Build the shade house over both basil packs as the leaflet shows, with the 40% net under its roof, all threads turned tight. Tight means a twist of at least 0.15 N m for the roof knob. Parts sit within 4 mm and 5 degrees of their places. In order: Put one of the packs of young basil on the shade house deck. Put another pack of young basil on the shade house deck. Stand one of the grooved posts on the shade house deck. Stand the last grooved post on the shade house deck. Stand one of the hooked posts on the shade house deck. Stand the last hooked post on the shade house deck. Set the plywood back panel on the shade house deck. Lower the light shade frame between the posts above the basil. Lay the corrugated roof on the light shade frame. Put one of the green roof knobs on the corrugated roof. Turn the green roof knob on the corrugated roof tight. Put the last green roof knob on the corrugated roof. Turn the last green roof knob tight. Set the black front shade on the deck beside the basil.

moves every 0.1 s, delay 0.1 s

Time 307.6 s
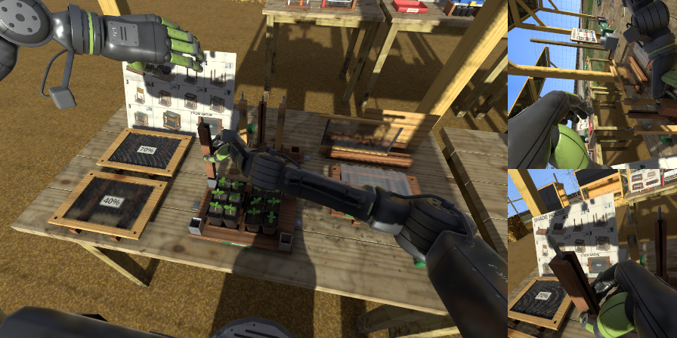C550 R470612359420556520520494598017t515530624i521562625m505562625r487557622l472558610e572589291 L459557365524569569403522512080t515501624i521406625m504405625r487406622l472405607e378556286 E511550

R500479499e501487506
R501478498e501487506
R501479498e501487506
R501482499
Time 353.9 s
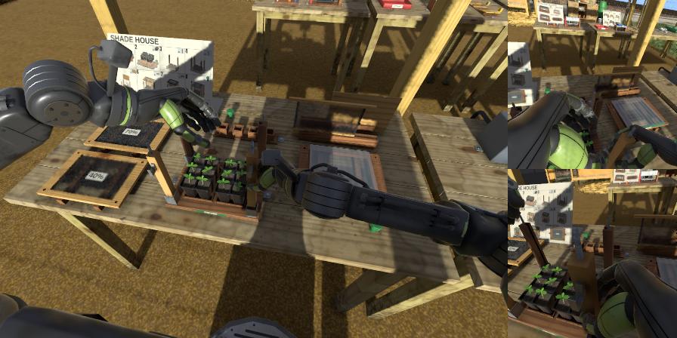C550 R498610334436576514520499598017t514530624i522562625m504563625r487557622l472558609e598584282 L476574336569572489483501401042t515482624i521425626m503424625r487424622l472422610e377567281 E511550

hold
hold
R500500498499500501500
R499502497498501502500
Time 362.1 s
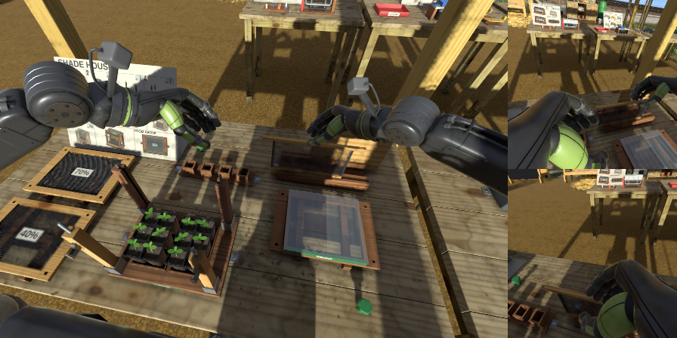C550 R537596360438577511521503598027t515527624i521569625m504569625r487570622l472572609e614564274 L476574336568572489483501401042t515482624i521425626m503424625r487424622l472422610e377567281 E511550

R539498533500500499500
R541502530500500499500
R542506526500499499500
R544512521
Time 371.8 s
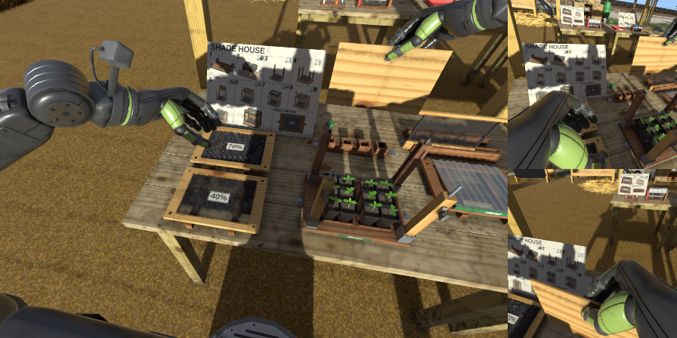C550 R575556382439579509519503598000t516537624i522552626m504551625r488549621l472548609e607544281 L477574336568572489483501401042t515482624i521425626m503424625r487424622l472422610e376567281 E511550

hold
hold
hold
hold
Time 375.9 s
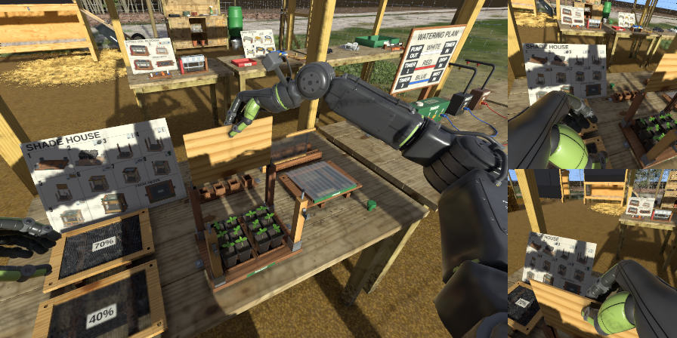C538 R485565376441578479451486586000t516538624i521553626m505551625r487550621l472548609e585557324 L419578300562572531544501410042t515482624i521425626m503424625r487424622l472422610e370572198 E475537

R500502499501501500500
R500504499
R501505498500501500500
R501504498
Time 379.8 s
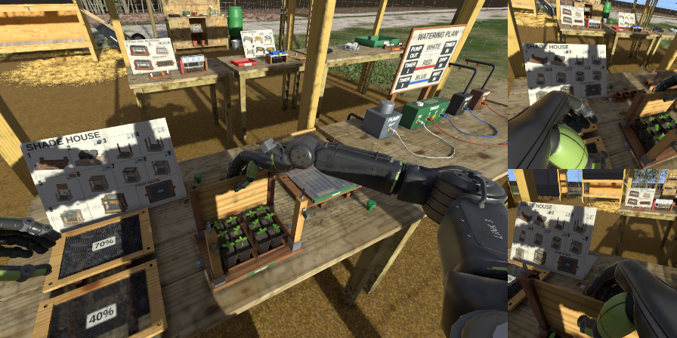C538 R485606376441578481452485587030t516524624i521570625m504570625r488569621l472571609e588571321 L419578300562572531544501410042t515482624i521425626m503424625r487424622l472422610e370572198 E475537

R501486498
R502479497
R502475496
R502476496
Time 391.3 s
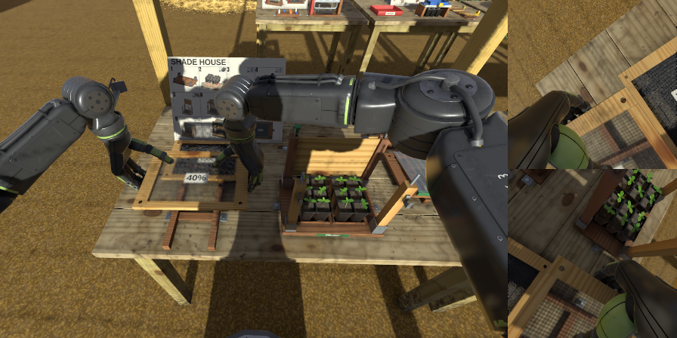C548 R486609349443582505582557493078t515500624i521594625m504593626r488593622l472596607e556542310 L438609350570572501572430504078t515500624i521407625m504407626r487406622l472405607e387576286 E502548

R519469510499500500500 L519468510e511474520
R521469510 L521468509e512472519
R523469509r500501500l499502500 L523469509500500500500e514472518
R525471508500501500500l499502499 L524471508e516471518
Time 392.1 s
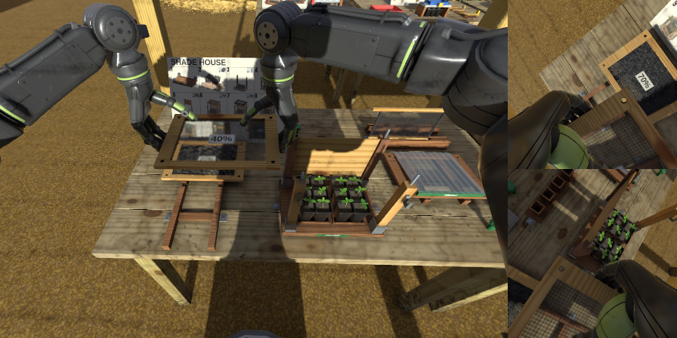C548 R505584358443582504582557492078t515500624i521593625m504593626r488594622l472596607e567530306 L456584358570572500572430505078t515500624i521407625m504407626r487406622l472406607e398553301 E502548

R534481502l500502500 L534481502e524482513
R535483500499500499500l500503499 L535482500e524481512
R536485499l500499501 L536485499e525482511
R537490499l500498501 L537489498500500500500e527488511
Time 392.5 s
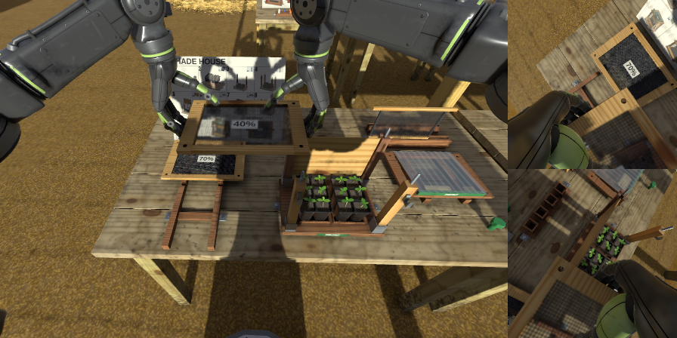C548 R519576359443582503582557492078t515500624i521593625m504593626r488594622l472597606e576527303 L470576360570572499572430505078t515500624i521407625m504407626r487406622l473406608e408545306 E502548

R538493497 L537493497l500498499e529493511
R537493496500501500500 L537493496
R537497494 L537496494i500499500l500499499
R537499493499500500500 L537498494i500499500
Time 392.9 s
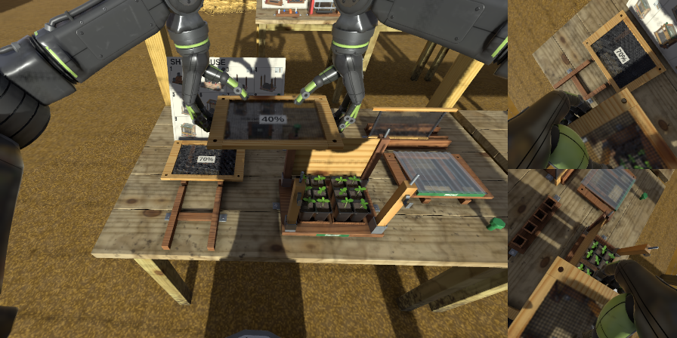C548 R535572359443582503582557491078t515500624i521593625m504593626r488594622l472595607e587526298 L486573359569572499572431505078t515500624i521407625m504407626r487406622l473407608e419540310 E502548

R537501493 L537501493i500500501l499498499
R536503493 L537503493i500501500
R535504492e520502487 L536505492i500501500
R535506492 L535507491499500500500
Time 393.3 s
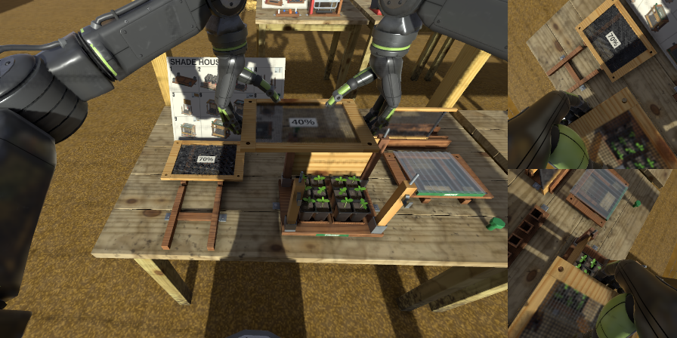C548 R551573356443582502582557491078t515500624i521594625m504593626r488594622l472595607e597528293 L503573357570572499572431505079t515500624i521406626m504407626r487406622l473408608e430540313 E502548

R534507491 L535508491l499496499
R534509491 L534509491
R533510491499500500500 L533510491l498496498
R529510491 L528509492l499500500e523502499
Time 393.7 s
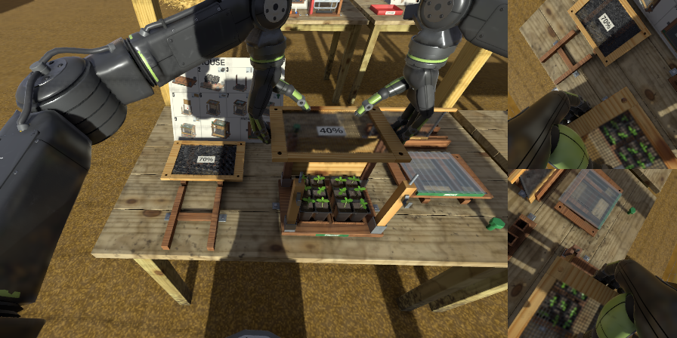C548 R567577353443582502582557491078t515500624i521594625m504593626r488594622l472595607e607531286 L518577354569572498572431506078t515500624i521406625m504407626r487406622l472405607e442541314 E502548

R522508492 L522508493l500501501e520501499
R511503495 L511503495i500501500l501502501
R502500498
L498498499
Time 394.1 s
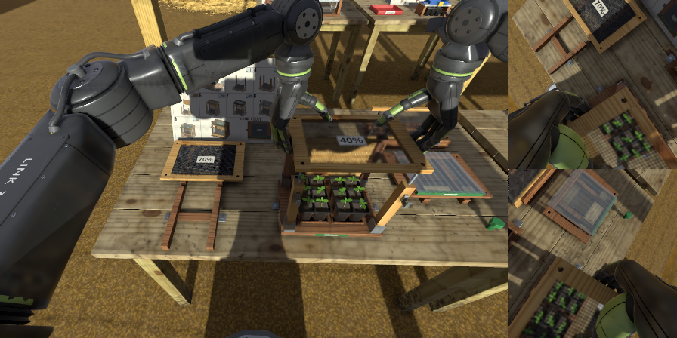C548 R576581350443582502582557491078t515500624i521593625m504593626r488594622l472595607e611533281 L528581351569572498572431506078t515500624i521406625m504407626r487406622l472405607e450542314 E502548

Ll500499500
hold
Rr499499500 Ll500499500
R499498498 L499499498
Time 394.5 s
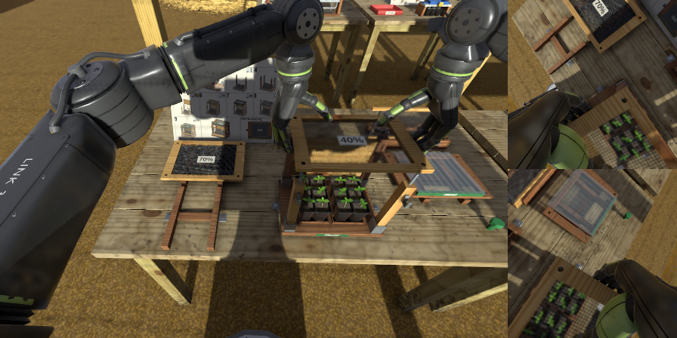C548 R577581350443582502582557491078t515500624i521593625m504593626r488594622l472595607e612533281 L528581351570572498572431506078t515500624i521407625m504407626r487406622l473405607e450542314 E502548

hold
hold
L498499499
hold
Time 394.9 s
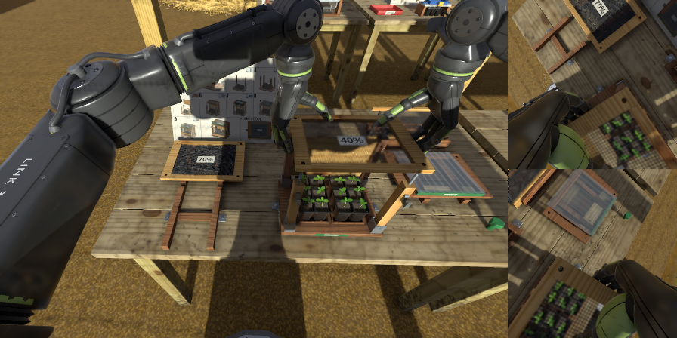C548 R577581350443582502582557491078t515500624i521593625m504593626r487594622l472595607e612533281 L528581351570572498572431506078t515500624i521407625m504407626r487406622l473406607e450542314 E502548

hold
R499502498501500500500r501500500 L499501498501500500500l499498499
R499505497502501500500 L499504497502500500500
R499505496 L499505497502500500500
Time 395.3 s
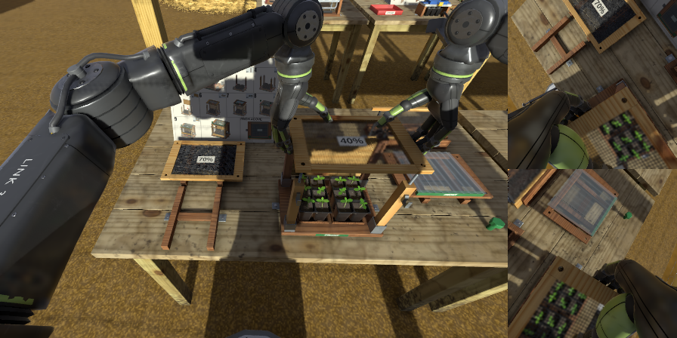C548 R577582350443582502582557491078t515500624i521593625m504593626r488594622l472595607e612534281 L528582351570572498572431506078t515500624i521407625m504407626r487406622l473406607e450542314 E502548

R498504497501500500500 L499504498
R498505499 L499504498
R499505499 L499504499l499497499
R499504499 L499505499
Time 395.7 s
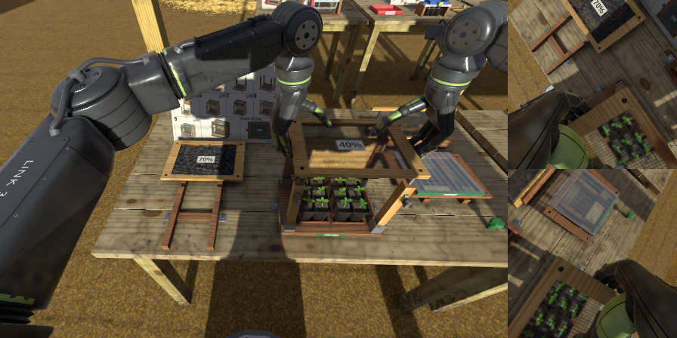C548 R577584350443582504582557492078t515500624i521594625m504593626r488594622l472595607e613535280 L528584351569572499572431505078t515500624i521407625m504407626r487406622l473406607e449543315 E502548

R499503499r499499500 L499504499i500501500l499497499
Ll500501500
hold
L498499498
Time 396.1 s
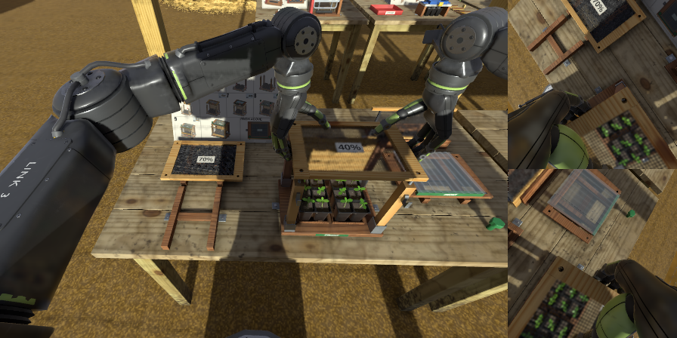C548 R577586350443582504582557491078t515500624i521593625m504593626r487594622l472595607e613536280 L528586351570572499572431505078t515500624i521407625m504407626r487406622l472405607e449545315 E502548

Ll501501501
Rr501500500 Ll501502501
Ll500501501
R498499499
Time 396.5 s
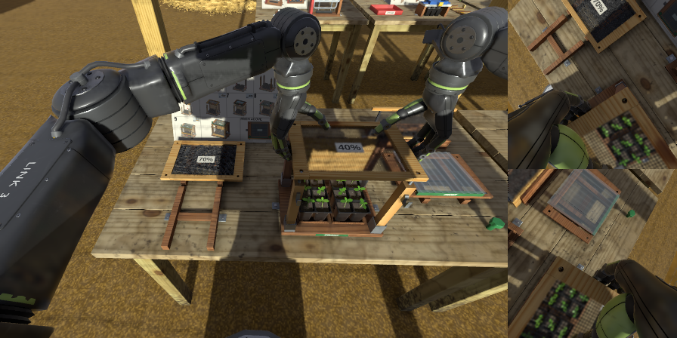C548 R577586350443582504582557491078t515500624i521593625m504593626r488594622l472595607e613536280 L528586351570572499572431505078t515500624i521407625m504407626r487406622l473406607e449545315 E502548

L498499499l499499500
hold
hold
hold
R499502498 L499502498
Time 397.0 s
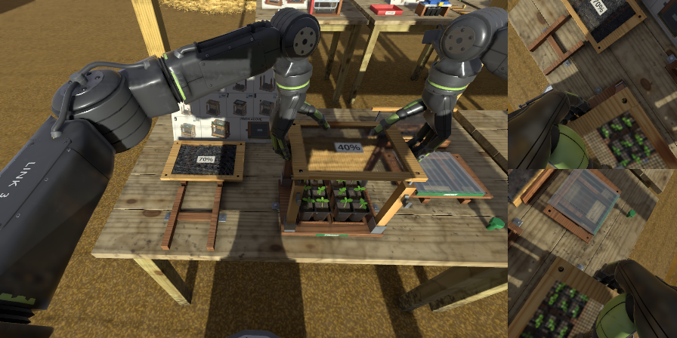C548 R576586350443582504582557491078t515500624i521593625m504593626r488594622l472595607e613536280 L528586351570572499572431505078t515500624i521407625m504407626r487406622l472405607e448545315 E502548

R499505498499500501500r499500500 L499505498500500501500
R499507499 L499508498
R499508499 L499509499499500500500
R499509499 L499509499
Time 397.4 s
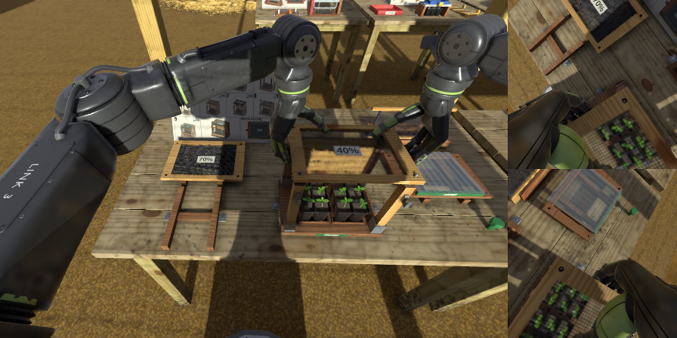C548 R576589350442582503581558491078t515500624i521593625m504593626r487594622l472595607e613537280 L528589351569573499573431505078t515500624i521407625m504407626r487406622l472405607e449546315 E502548

R500509499 L498508499i500500501
R503507498e500500500 L495506498
R506504498 L491504498
R509501498 L488502499
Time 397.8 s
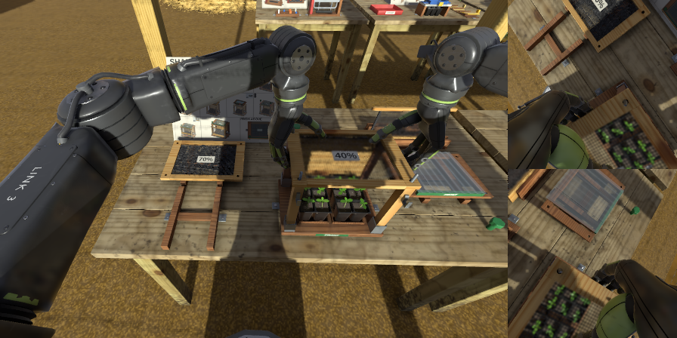C548 R578593350442582503581558491078t515500624i521593625m504593626r487594622l472595607e614538280 L527592350569572499572431505078t515500624i521407626m504407626r487406622l472405607e448548315 E502548

R511500498 L487500499i500500499
R507499499 L491499499
hold
hold
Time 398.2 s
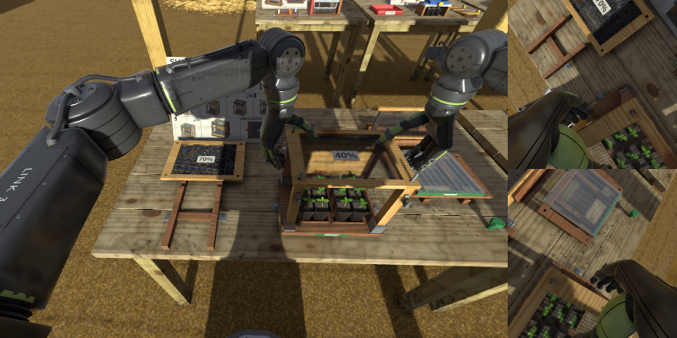C548 R582593350442582503581558491078t515500624i521593625m504593626r487594622l472595607e615538278 L523593351569572499572431505078t515500624i521407625m504407626r487406622l472405607e443549315 E502548

hold
R504495499 L491492499
R509491499 L482486500
R512487498 L476482500e483488499
R513486498 L476480499e483487498
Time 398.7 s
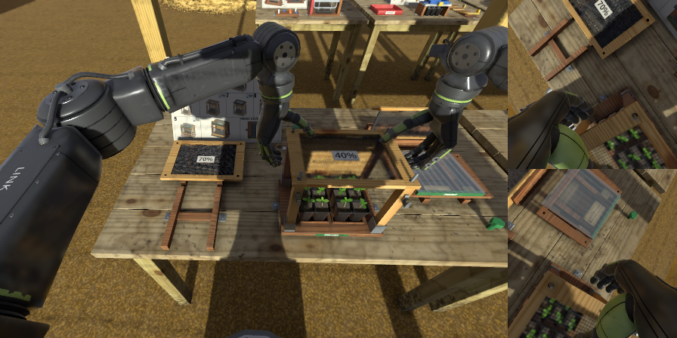C548 R584592350442582503581558491078t515500624i521593625m504593626r487594622l472595607e615538278 L520590351569572499572431505078t515500624i521407625m504407626r487406622l472405607e440548315 E502548

R514486499 L481475500
R514487499 L489471500
R512489499 L495473500
R509492499 L499477499e504485498
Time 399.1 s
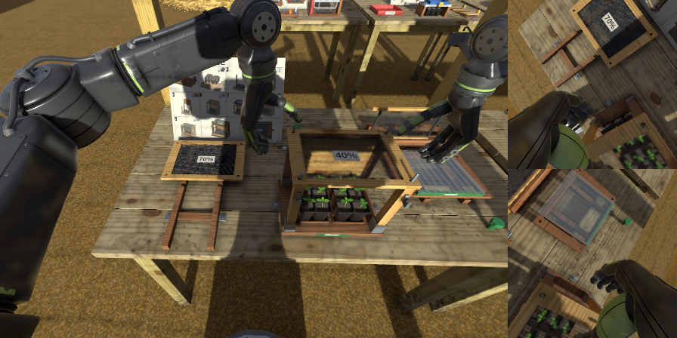C548 R590586350442582503581558491078t515500624i521593625m504593626r487594622l472595607e617537276 L512580352569572499572431505078t515500624i521407625m504407626r487406622l472405607e435542314 E502548

R505495498 L499486498e504488499
hold
hold
hold
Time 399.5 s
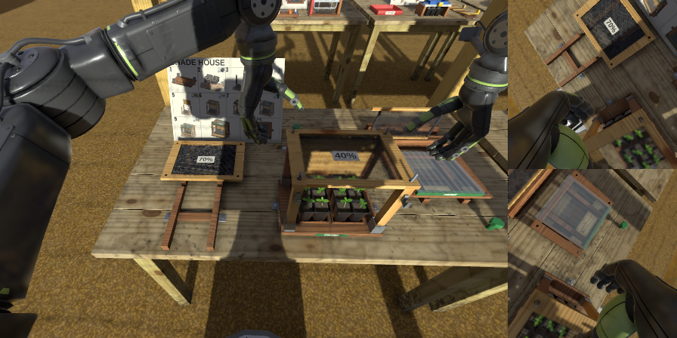C548 R593585350442582503581558491078t515500624i521593625m504593626r487594622l472595607e617536275 L512574351569572499572431505078t515500624i521407625m504407626r487406622l472405607e435538314 E502548

hold
L499499499 B500497500
B501491500
B501485501
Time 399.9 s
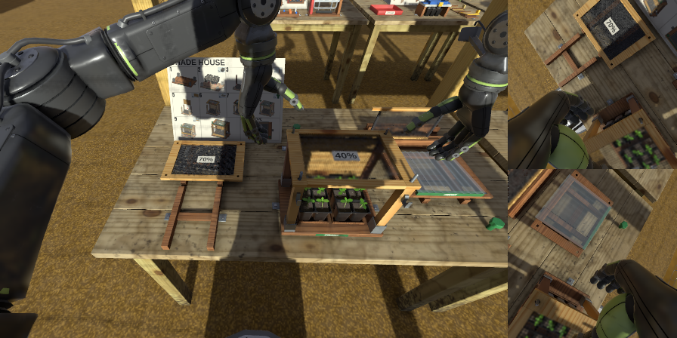C548 R593584350442582503581558491078t515500624i521593625m504593626r487594622l472595607e618536275 L512574351569572499572431505078t515500624i521407625m504407626r487406622l472405607e436538314 E502548

B502479501
R502500499 B502473500
B503467500
B503462501
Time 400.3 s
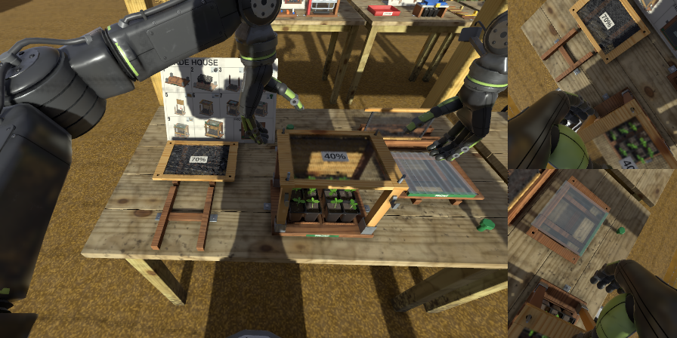C548 R593584350442582503581558491078t515500624i521593625m504593626r487594622l472595607e618536275 L512574352569572499572431505078t515500624i521407625m504407626r487406622l472405607e436538314 E502548

B503457502
B504453501
B504450501
B504447501
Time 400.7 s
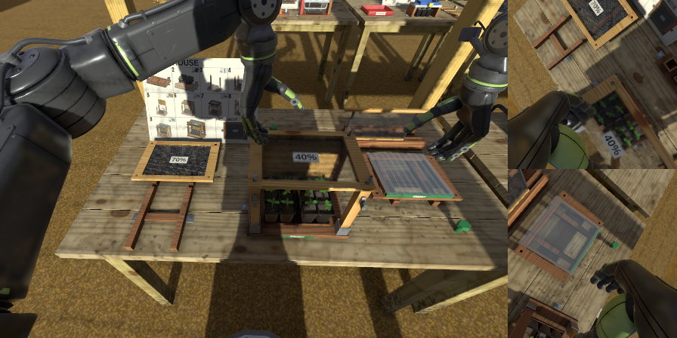C548 R593584350442582503581558491078t515500624i521593625m504593626r487594622l472595607e618536275 L512574351569572499572431505078t515500624i521407625m504407626r487406622l472405607e436538314 E502548

B504444502
B505441502
B505440501
B505440501
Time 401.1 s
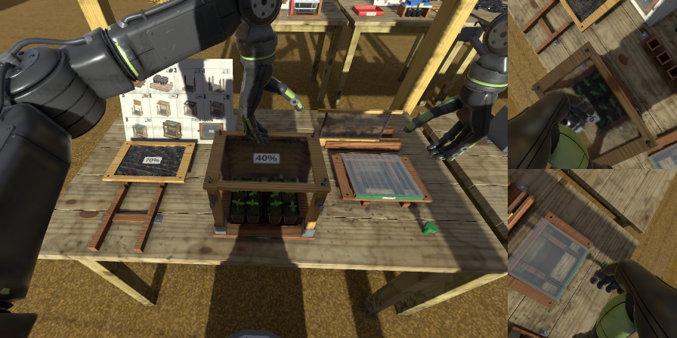C548 R593584350442582503581558491078t515500624i521593625m504593626r487594622l472595607e618536275 L512574351569572499572431505078t515500624i521407625m504407626r487406622l472405607e436538314 E502548

B505440501
B505440502
B505442502
B504443501
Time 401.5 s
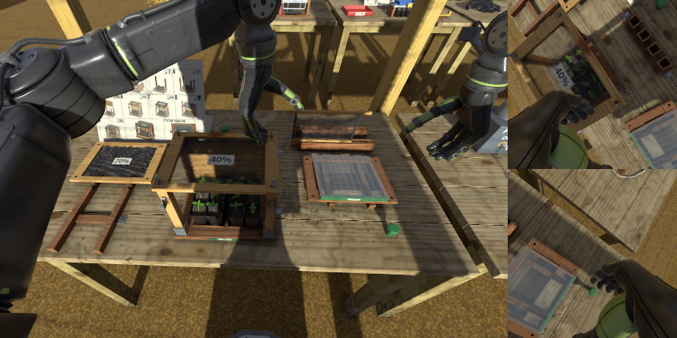C548 R593585350442582503581558491078t515500624i521593625m504593626r487594622l472595607e617536275 L512574351569572499572431505078t515500624i521407625m504407626r487406622l472405607e435538314 E502548

B504447501
B504450501
B504453501
B503457501
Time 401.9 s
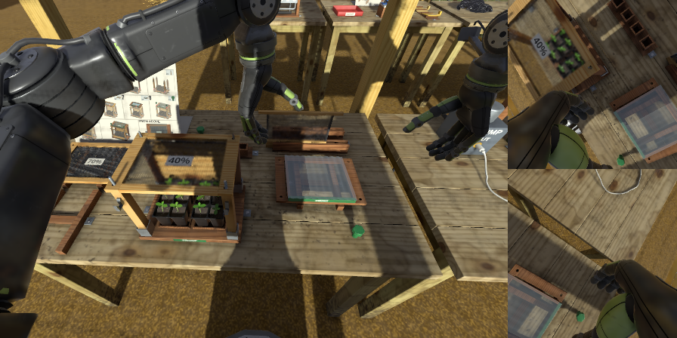C548 R593585350442582503581558491078t515500624i521593625m504593626r487594622l472595607e616536275 L512574351569572499572431505078t515500624i521407625m504407626r487406622l472405607e434538314 E502548

B503462501
B503468501
B502473501
B502479501
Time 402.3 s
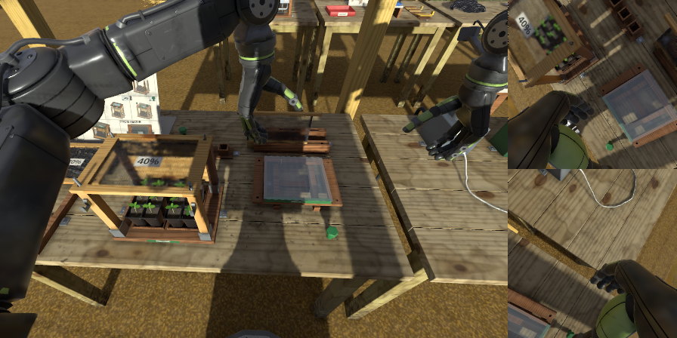C548 R592585350442581503581558491078t515500624i521593625m504593626r487594622l472595607e616536276 L512574351569573499572431505078t515500624i521407625m504407626r487406622l472405607e434538314 E502548

B501485501
B501491500
hold
hold
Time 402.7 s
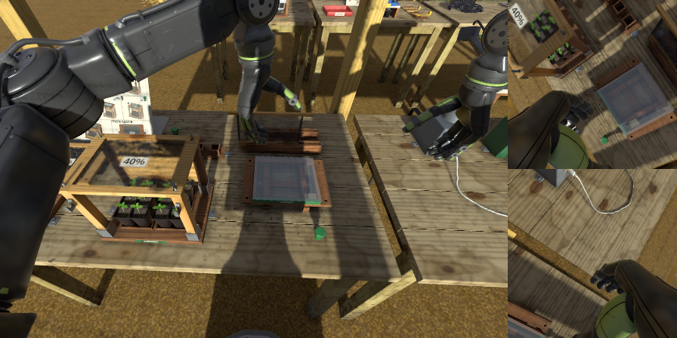C548 R592585350442582503581558491078t515500624i521593625m504593626r487594622l472595607e616536275 L511574351569572499572431505078t515500624i521407625m504407626r487406622l472405607e434538313 E502548

hold
hold
hold
R492510504500500501500 L496512504500500501500
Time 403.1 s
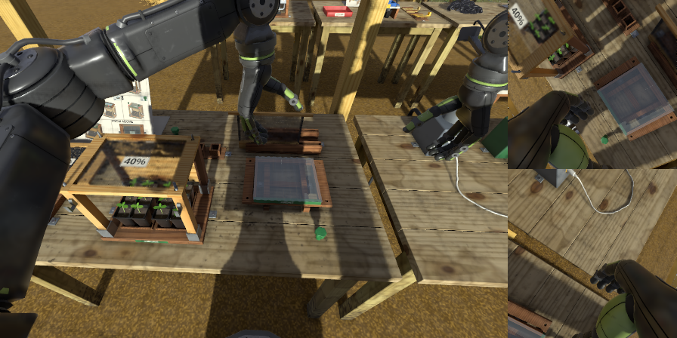C548 R593584350442582503581558491078t515500624i521593625m504593626r487594622l472595607e617536275 L512574351569572499572431505078t515500624i521407625m504407626r487406622l472405607e435538314 E502548

R481521510501500502500 L491526509500501502500
R471530514501500502500 L485538515500501503500
R467534516501500502500 L483544517501500504500
R466536516501501503500 L483546517501500504500
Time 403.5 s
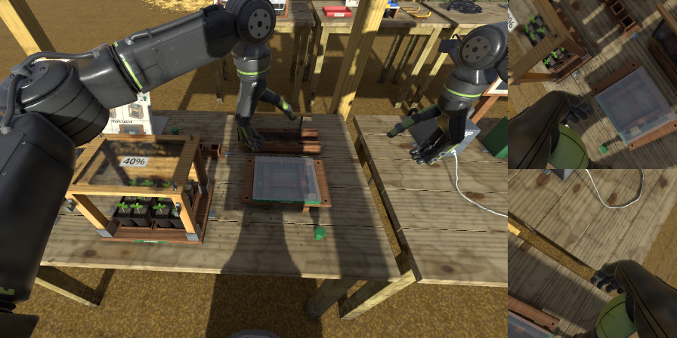C548 R586593354440580504580560492078t515500624i521593625m504593626r487594622l472595607e614539280 L509584356567574498574433504078t515500624i521407625m504407626r487406622l472405607e434543315 E502548

R467536515501501504500 L485546516501501504500
R467535515502501504500e482514520 L485545516501501503500e503519502
R466535515502501504500 L485546516502501503500e505517501
R466535516502501504500 L484546517502500504500e508520500
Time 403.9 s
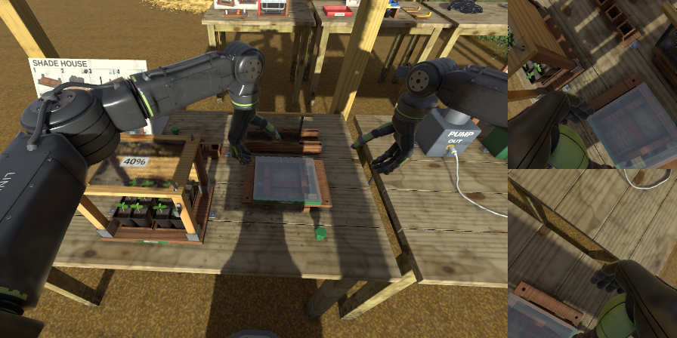C548 R572609361436577505576564491078t515500624i521593625m504593626r487594622l472595607e608546288 L502605363563578498578437503078t515500624i521407625m504407626r487406622l472405607e434552315 E502548

R467534516502501505500 L485544517502500504500
R471529513502501504500 L487537514502500503500
R479522509501500503500 L490527509502500502500
R488510504 L494514504502500501500
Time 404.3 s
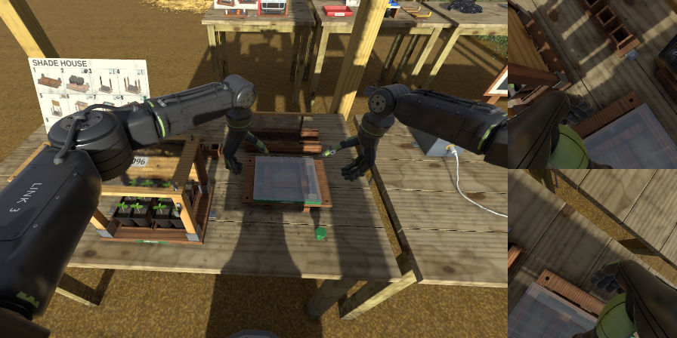C548 R558624368432573507572569492078t515500624i521593625m504593626r487594622l472595607e599554296 L496625370559581499581441501078t515500624i521407625m504407626r487406622l472405607e438561314 E502548

hold
R499498498501501500500
hold
R500499499 L499499499
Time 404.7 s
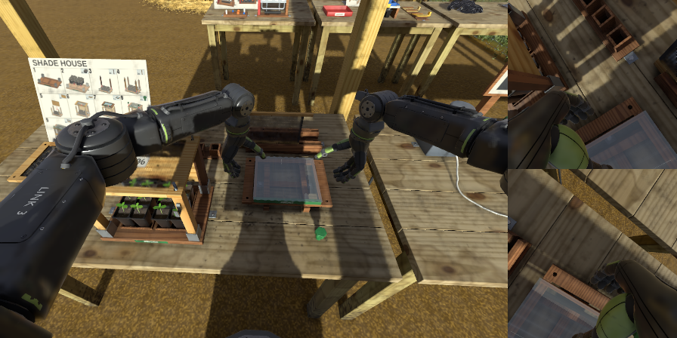C548 R555627370430571508571570492078t515500624i521593625m504593626r487594622l472595607e597556297 L495629372558582501582442500078t515500624i521407625m504407626r487406622l472405607e438563314 E502548

hold
hold
R498507499 L499508498
R497516499 L499516498
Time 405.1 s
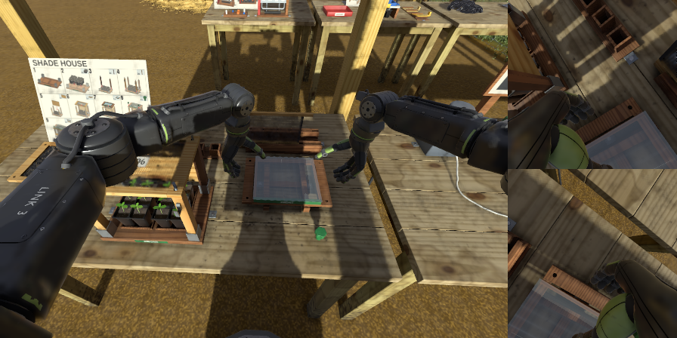C548 R555627370430571508571570492078t515500624i521593625m504593626r487594622l472595607e597556297 L495629372558582501582442500078t515500624i521407625m504407626r487406622l472405607e438563314 E502548

R496521499500500499500 L499520499
R497520499 L499520499
R498517499 L499518499
R499514499 L499514499
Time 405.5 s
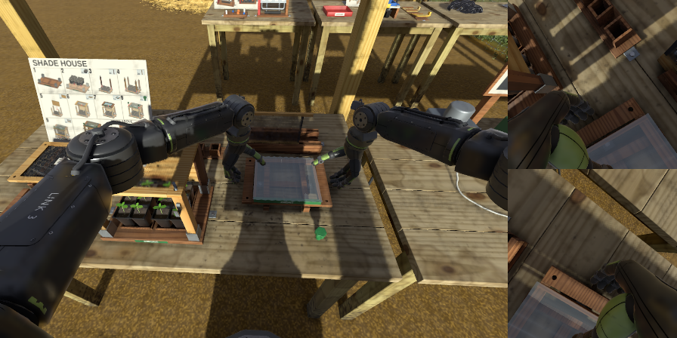C548 R554635370431572508571570492078t515500624i521593625m504593626r487594622l472595607e595561298 L495637372558582501582442500078t515500624i521407625m504407626r487406622l472405607e440567314 E502548

R499508499 L499507498
hold
hold
hold
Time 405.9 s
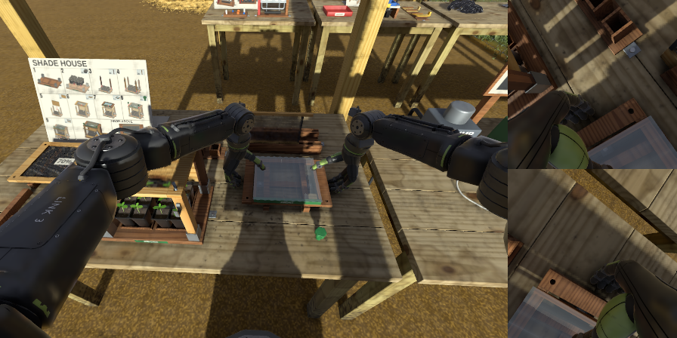C548 R554640370431572508571570492078t515500624i521593625m504593626r487594622l472595607e593563299 L495641372558582501582442500078t515500624i521407625m504407626r487406622l472405607e441570313 E502548

R494498499 L504499499
R490498499e493499504 L509499498
R488498499e491497506 L511499497
R489498498 L509498498
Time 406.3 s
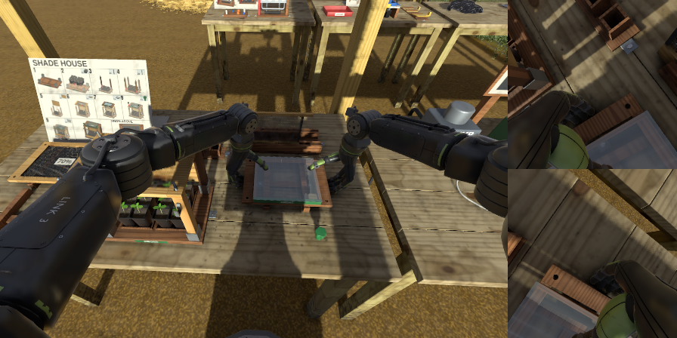C548 R552640370431572508571569492078t515500624i521593625m504593626r487594622l472595607e593563299 L498642372558582501582442500078t515500624i521407625m504407626r487406622l472405607e443570313 E502548

R491496498 L506496498
R495493499 L503493498
R497488499 L501489499
R498485499r501500500 L500486498
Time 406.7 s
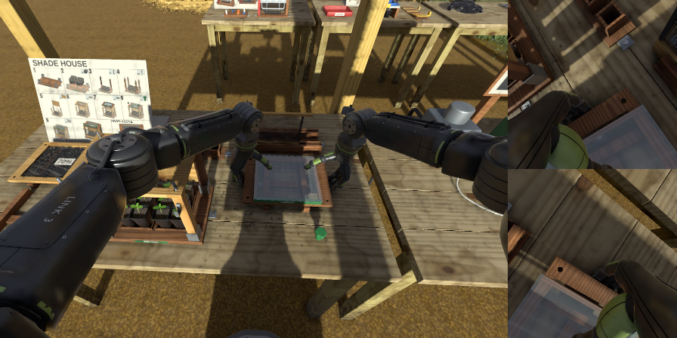C548 R549638370431572508571569492078t515500624i521594625m504593626r487594622l472595607e591562300 L500640372558582501582442500078t515500624i521406625m504407626r487405622l472405607e445569313 E502548

R499483499 L499483498r501501500e499488502
R499483499 L499483499r501502500e500489502
R499489498r500499500 L499488499
Li500501501
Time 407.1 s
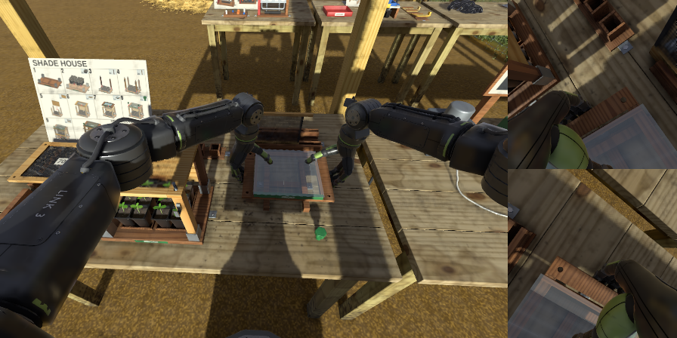C548 R549632370431572508571570492078t515500624i521594625m504593626r488594622l472595607e593558300 L501634372558582501582442500079t515500624i521406625m504407626r488406622l472405607e444565314 E502548

hold
Li500502501
Li500502500r499501500
hold
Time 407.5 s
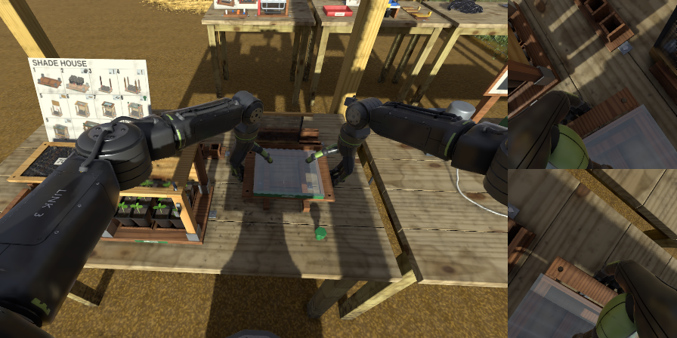C548 R549631370431572508571570492078t515500624i521594625m504593626r488594621l472595607e593558299 L500633372558582501582442500078t515500624i521407626m504407626r488406622l472405607e444565314 E502548

R499491499i499499501 L499492498
R498479499 L499480498r500501500
R497468500 L498468499
R496462500i500499500 L497462500
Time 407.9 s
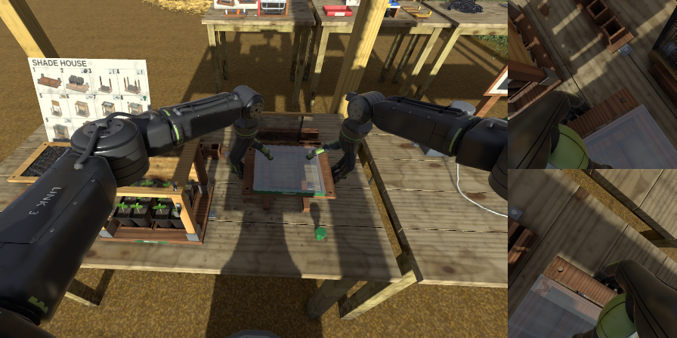C548 R549626370431572508571570492078t515500624i520594626m504593626r488594621l472595607e594556299 L500628371558582501582442500078t515500624i521407626m504407626r487406622l472405607e443563314 E502548

R495460502 L495460501
R493460503e493479503 L493461502
R490461504e490480504 L491462503
R489461506501500499500i501499500 L489462505
